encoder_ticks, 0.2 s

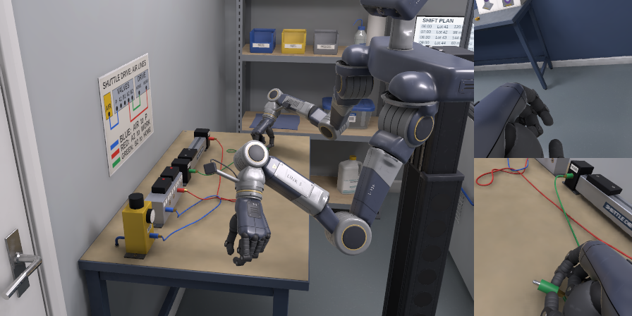R joints 87 47 -42 58 71 -104 -64, 327 -521 31, -17 33 -93, 89 45 -1, 0, tips 18 36 106, 18 58 108, 7 44 65, -10 41 57, -21 40 52. L joints 28 37 -29 93 -27 -115 98, 508 388 135, 34 11 -93, 30 -95 0, 10, tips 17 -30 106, 18 -65 108, 7 -44 74, -10 -40 66, -21 -39 59. Torso joints 627. Base. Camera 547 1231 725, -5 -92 -38, -100 6 0
3040,2587,1569,2703,2859,860,1314,0,18,36,106,18,58,108,7,44,65,-10,41,57,-21,40,52,2363,2471,1719,3105,1745,736,3162,10,17,-30,106,18,-65,108,7,-44,74,-10,-40,66,-21,-39,59,627,0,0,2048

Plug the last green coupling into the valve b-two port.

3065,2540,1553,2829,2847,899,1476,0,21,61,87,25,33,88,7,45,63,-11,42,56,-21,40,52,2363,2471,1719,3105,1746,736,3162,9,17,-29,106,18,-64,108,7,-44,75,-10,-41,66,-21,-39,59,627,0,0,2048
